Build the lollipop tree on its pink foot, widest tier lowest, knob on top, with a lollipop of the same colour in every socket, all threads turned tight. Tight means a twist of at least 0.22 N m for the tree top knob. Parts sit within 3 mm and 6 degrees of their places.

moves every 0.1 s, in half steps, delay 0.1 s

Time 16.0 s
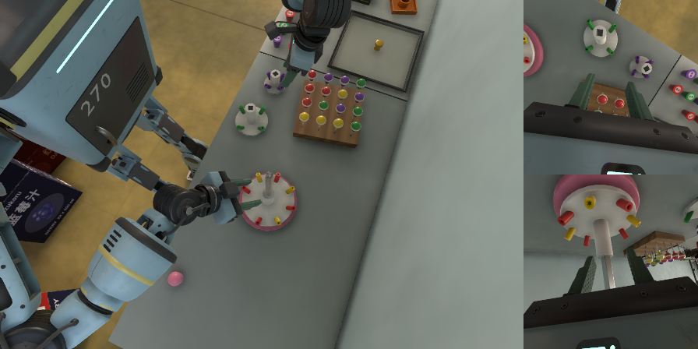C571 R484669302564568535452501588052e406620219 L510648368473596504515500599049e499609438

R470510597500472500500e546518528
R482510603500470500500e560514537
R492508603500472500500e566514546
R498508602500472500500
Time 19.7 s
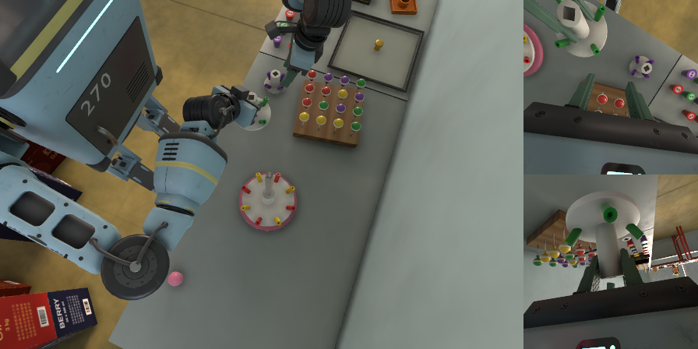C571 R490651353543568559419500559031e444613247 L510648368473596504515500599049e499609438

R510408456500506500500e493434464
R510408456500506500500e490434465
R508408455503506499500e484436466
R509410453503508499500
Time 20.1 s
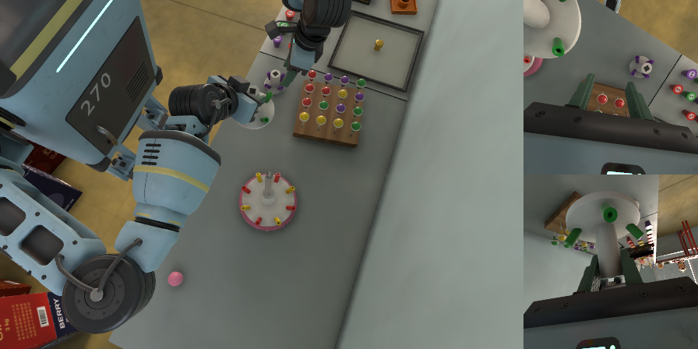C571 R492631344546568558422499563031e442599240 L510648368473596504515500599049e499609438

R513414444500508500500
R513422437500510500500
R515432426500512500500
R516444417500512500500
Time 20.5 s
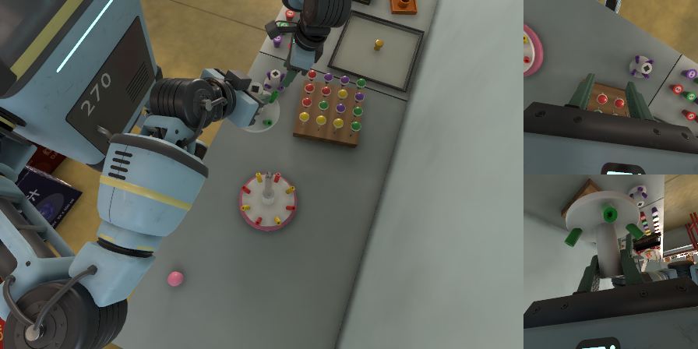C571 R494617332549568554426499568031e435589232 L510648368473596504515500599049e499609438

R520458408500512500500
R520474403500514500500e445486457
R521488399500514500500
R521500402500514500500
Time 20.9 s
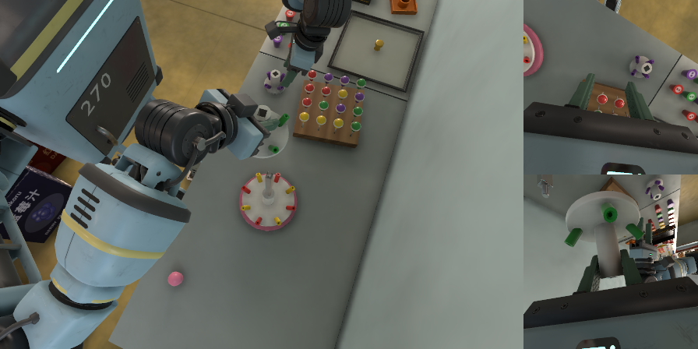C571 R499611311554568549433499574031e423586222 L510648368473596504515500599049e499609438

R517514420500512500500
R511522443500510500500
R505518470
hold
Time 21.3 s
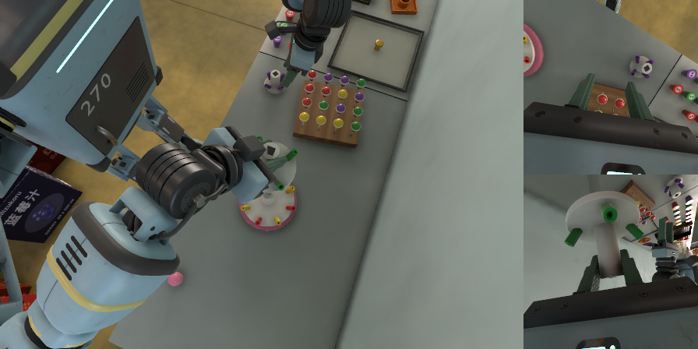C571 R502614298557568546438499579031e417589218 L510648368473596504515500599049e499609438

hold
hold
hold
R500514500498500499500
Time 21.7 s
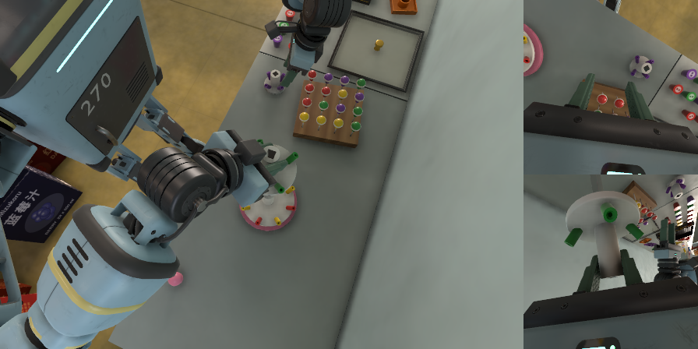C571 R502614298557568545438499579031e417589218 L510648368473596504515500599049e499609438

R500530500497498498500
R498536499
R499530497
R500526500
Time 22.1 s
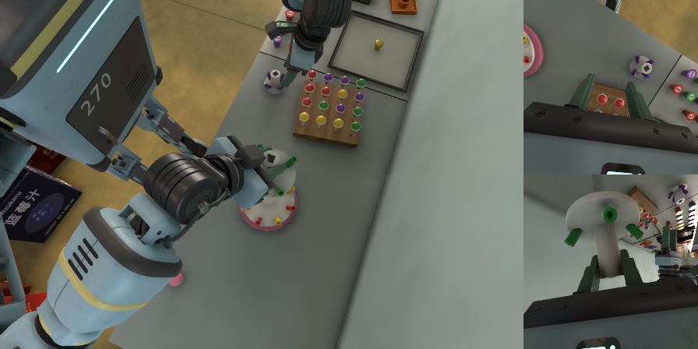C571 R501621298558568545438501578031e416592218 L510648368473596504515500599049e499609438

R500526500
R500538500e498512499
R501554498e496518499
R501572498
